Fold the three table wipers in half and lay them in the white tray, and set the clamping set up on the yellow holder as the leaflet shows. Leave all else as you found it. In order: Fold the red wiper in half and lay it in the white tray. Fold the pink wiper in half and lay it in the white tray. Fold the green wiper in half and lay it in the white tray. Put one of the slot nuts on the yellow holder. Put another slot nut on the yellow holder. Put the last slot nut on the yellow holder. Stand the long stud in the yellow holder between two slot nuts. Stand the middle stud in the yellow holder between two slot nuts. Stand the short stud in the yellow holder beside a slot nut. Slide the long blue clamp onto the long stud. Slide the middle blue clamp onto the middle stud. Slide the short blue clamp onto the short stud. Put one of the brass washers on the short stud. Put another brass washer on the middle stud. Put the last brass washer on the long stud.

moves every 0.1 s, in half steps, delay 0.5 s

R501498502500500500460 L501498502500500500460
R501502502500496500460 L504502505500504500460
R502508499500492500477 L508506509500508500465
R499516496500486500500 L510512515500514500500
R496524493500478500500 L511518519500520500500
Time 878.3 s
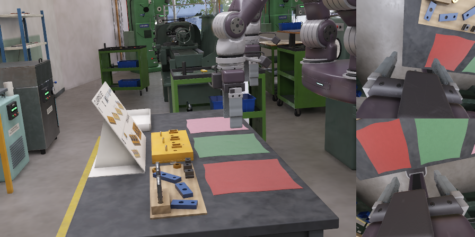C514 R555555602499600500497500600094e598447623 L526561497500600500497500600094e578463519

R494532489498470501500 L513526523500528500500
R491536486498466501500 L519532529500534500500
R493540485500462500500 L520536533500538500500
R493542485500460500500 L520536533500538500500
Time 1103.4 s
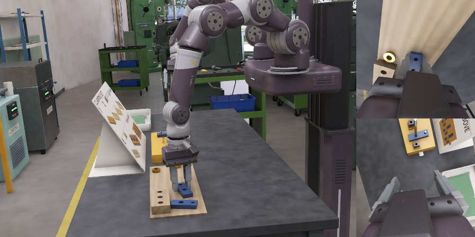C514 R490574707493588452400493501094e533473707 L491621535499600500596501528030e518500547

L500462497
L500452500
L501440502499494498500
L499432506499486498500
L496432517500476500500
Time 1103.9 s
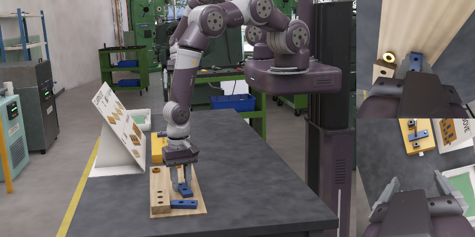C514 R490574707493588452400493501094e533473707 L491620535500600501596500528030e518500547

L494440534502468499500
L493454548502464499500
L490466557500462500500
L488476564500462500500
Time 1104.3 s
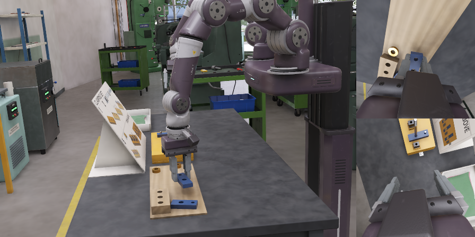C514 R490574707493588452400493501094e533473707 L491611535499600500595500530030e520491548

L489484569502462499500
L488488570502462499500
L489488569500462500500
L488488567500462500500
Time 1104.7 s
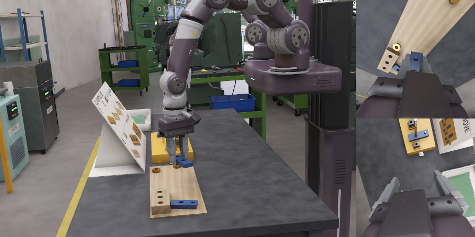C514 R490574707493588452400493501094e533473707 L489599541500600501587500550030e522481554

L488488567500462500500
L488488570502462499500
L488488570502462499500
L488490567501462502500
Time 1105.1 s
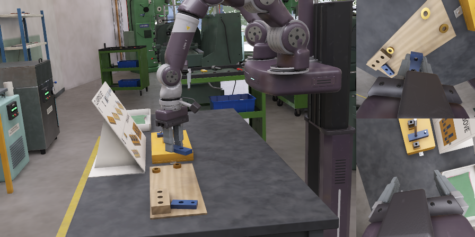C514 R490574707493588452400493501094e533473707 L486595555500600500570500572030e521478563

L488490567501462502500
L489488569500462500500
L489488569502462499500
L491492570502462499500
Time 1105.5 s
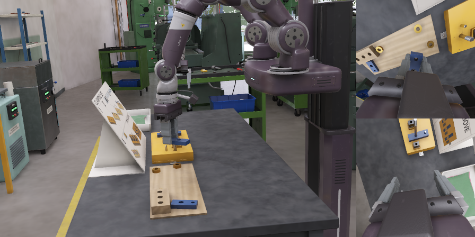C514 R490574707493588452400493501094e533473707 L483593570500600500547500588030e520477573

L492494569500464500500
L494492568501474502500
L495492569501486502500
L498494569
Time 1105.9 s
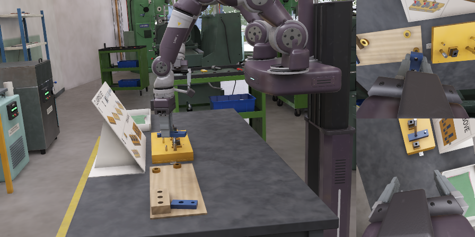C514 R490574707493588452400493501094e533473707 L481591584500600500521500598030e520476582

L498496569
L498496569
L499496568
L501498570
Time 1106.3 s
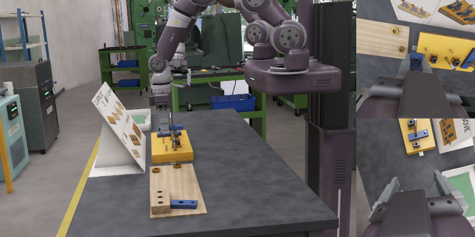C514 R490575707493588452400493501094e533473707 L478590599500600500496500600030e520477591

L501498567
L502502558
L501506546
L499510527
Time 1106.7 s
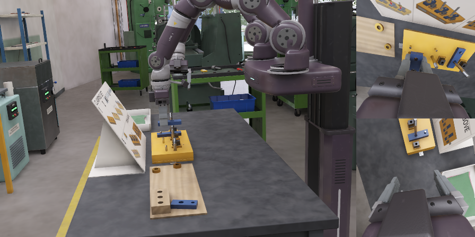C514 R490574707493588452400493501094e533473707 L477590614500600500494500600030e520479599

L500514510
L503510500
hold
hold
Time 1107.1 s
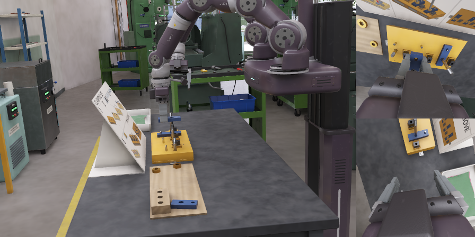C514 R490574707493588452400493501094e533473707 L477590628500600500494500600030e521482607

hold
hold
hold
hold
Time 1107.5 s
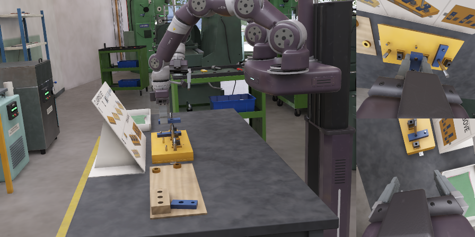C514 R490574707493588452400493501094e533473707 L477593632500600501494499600030e520486610

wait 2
L503498500
L503502500
L502506499
L503506497
L503506497
L503506497
L502506499
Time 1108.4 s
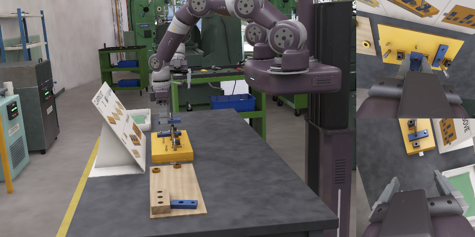C514 R490574707493587452400493501094e533473707 L477593632500600501494499600030e520486610

L502506499
L503506497
L503506497
L503506497
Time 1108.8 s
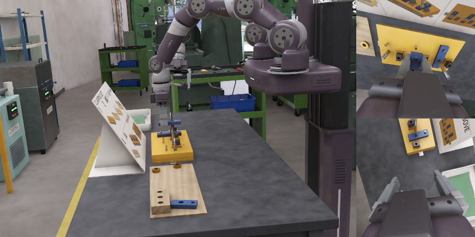C514 R490574707493587452400493501094e533473707 L477595632500600501494499600030e520487610

L502508499
L502508499
L502508499
L502506499
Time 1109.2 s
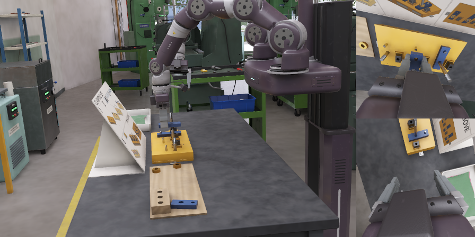C514 R490574707493587452400493501094e533473707 L477597632500600501494499600030e519489610

L502506499
L503508497
L503508497
L504508499
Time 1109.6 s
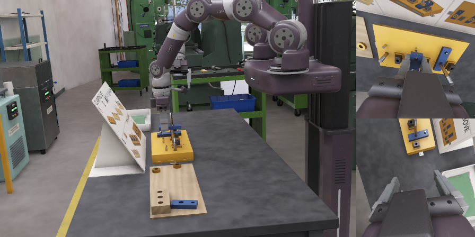C514 R490574707493587452400493501094e533473707 L477600632500600501494499600030e518490611

L503508500
L502508499
L502506499
L502506499
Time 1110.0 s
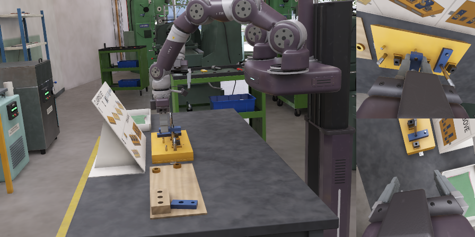C514 R490574707493587452400493501094e533473707 L477602633500600501494499600030e518492611

L502508499
L502508499
L503508497
L503508497
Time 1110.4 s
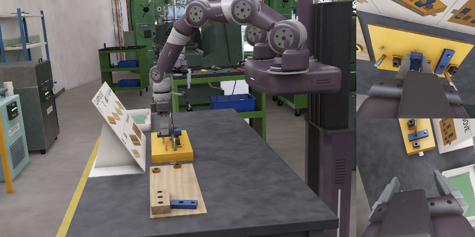C514 R490574707493587452400493501094e533473707 L477604633500600501494499600030e517494611

L503508497
L502508499
L502508499
L502508499
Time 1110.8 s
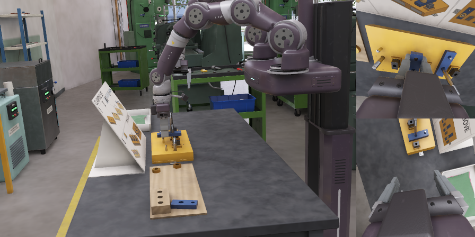C514 R490574707493587452400493501094e533473707 L477606633500600501494499600030e517496612

L503508497
L503508497
L503508497
L502508499
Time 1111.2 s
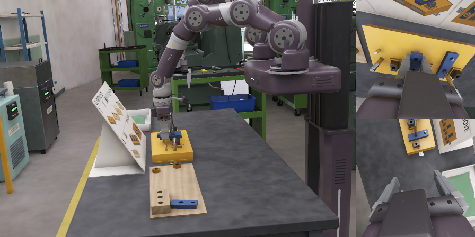C514 R490574707493587452400493501094e533473707 L477609633500600501494499600030e516498612

L502508499
L502506499
hold
hold
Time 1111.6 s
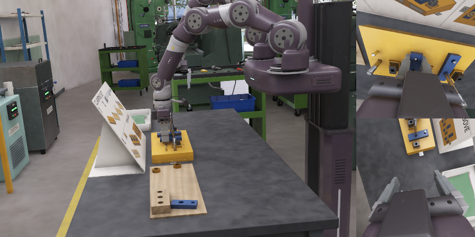C514 R490574707493587452400493501094e533473707 L477611633500600501494499600030e516500612

L502496499
hold
hold
hold
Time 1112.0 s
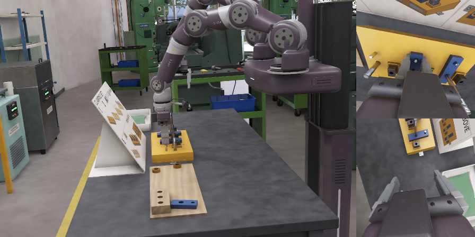C514 R490574707493587452400493501094e533473707 L477613633500600501494499600030e516502612

hold
hold
L503498497500498500510
hold
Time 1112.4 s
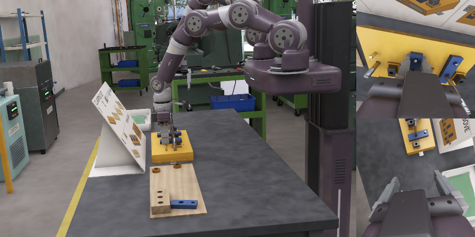C514 R490575707493587452400493501094e533473707 L477613633500600501494499600030e516502612

hold
hold
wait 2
L502490499
L502482499
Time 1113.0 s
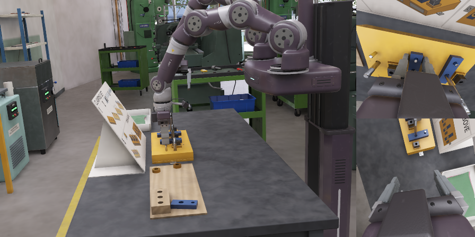C514 R490574707493587452400493501094e533473707 L477613633500600501494499600040e516502612

L502472499
L503464497
L503452497
L503444497
L504444492
L503446485
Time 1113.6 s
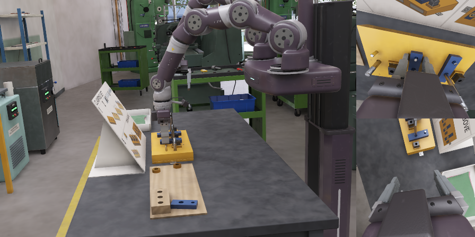C514 R490574707493587452400493501094e533473707 L477612633500600501494499600040e516500612

L504454471499490498500
L507464458499480498500
L509476448500472500500
L511486444500466500500
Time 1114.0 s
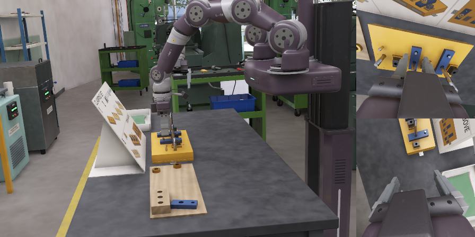C514 R490574707493587452400493501094e533473707 L477602633499600501494499600040e518493611

L511494441500462500500
L511498441499462498500
L511502441499462498500
L510502443500462500500
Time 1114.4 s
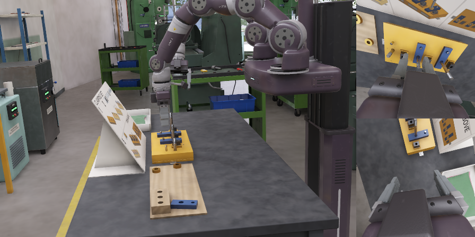C514 R490574707493587452400493501094e533473707 L477593627500600500487500599040e520484607

L511502441500462500500
L510500443500462500500
L510502443499462498500
L510502443499462498500
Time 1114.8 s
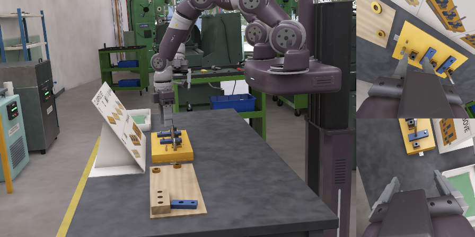C514 R490574707493587452400493501094e533473707 L479591615500600501461499592040e520480600

L511502441500462500500
L511502441498462501500
L511502441498462501500
L510502443499462498500
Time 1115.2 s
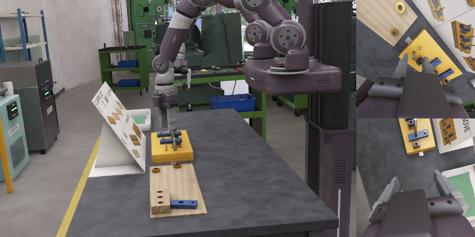C514 R490574707493587452400493501094e533473707 L481592603500600501437499578040e520478593

L510502443499464498500
L510502443500464500500
L510502443498462501500
L510502443498462501500
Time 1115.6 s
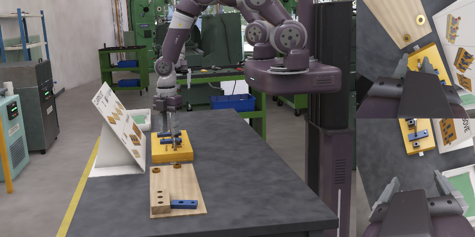C514 R490574707493587452400493501094e533473707 L483593591500600501418499557040e520477586

L510502443499462498500
L512502443499462498500
L511502441498462501500
L510502443498462501500
